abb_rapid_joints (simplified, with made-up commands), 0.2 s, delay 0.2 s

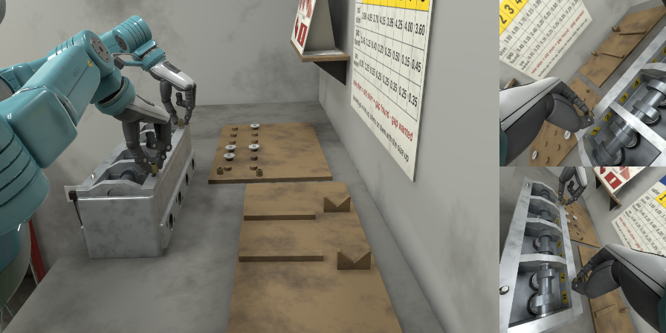R joints 112 38 -78 124 79 -75 48, 455 -53 154, 0 0 -100, 75 66 0, 2, tips 16 35 124, 16 59 125, 7 45 63. L joints 118 65 -85 124 81 -74 43, 498 233 154, 0 0 -100, -95 32 0, 2, tips 16 -34 124, 17 -58 126, 7 -45 63. Torso joints 205. Base. Camera 552 -779 430, 10 92 -38, 99 -12 -4
T_ROB_R: MoveAbsJ [112.4,38.1,-78.1,123.7,79.4,-74.7,47.7], v10, fine, tool0;
T_ROB_R: g_MoveTo 2.0;
T_ROB_R: Set_thumb [15.9,35.2,124.2];
T_ROB_R: Set_index [16.4,59.3,125.1];
T_ROB_R: Set_middle [6.8,45.0,62.7];
T_ROB_L: MoveAbsJ [118.1,65.3,-85.3,123.6,81.3,-73.9,42.6], v10, fine, tool0;
T_ROB_L: g_MoveTo 2.4;
T_ROB_L: Set_thumb [15.5,-33.8,124.5];
T_ROB_L: Set_index [16.5,-57.8,125.8];
T_ROB_L: Set_middle [6.7,-44.5,63.0];
Set_torso [205.3];
Set_base [0.0,0.0,0.0];

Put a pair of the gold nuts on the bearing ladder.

T_ROB_R: MoveAbsJ [113.1,36.9,-79.0,124.7,76.7,-77.3,55.1], v30, fine, tool0;
T_ROB_R: g_MoveTo 0.0;
T_ROB_R: Set_thumb [17.6,47.1,120.3];
T_ROB_R: Set_index [17.5,48.0,121.1];
T_ROB_R: Set_middle [6.7,45.0,63.4];
T_ROB_L: MoveAbsJ [117.0,66.2,-84.7,122.4,84.1,-71.3,35.3], v30, fine, tool0;
T_ROB_L: g_MoveTo 0.0;
T_ROB_L: Set_thumb [16.8,-45.6,120.5];
T_ROB_L: Set_index [18.2,-46.1,121.7];
T_ROB_L: Set_middle [6.7,-44.5,62.8];
